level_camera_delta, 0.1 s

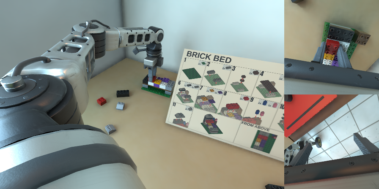R 583 285 -320, 0 100 0, 58 0 -81, 110. L 52 395 603, 0 100 1, 45 -1 89, 30. Base. Head 54 40. Camera 469, 0 65 76, 100 0 0

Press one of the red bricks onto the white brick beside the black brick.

R500500500 L500510500500500500470 B500500500
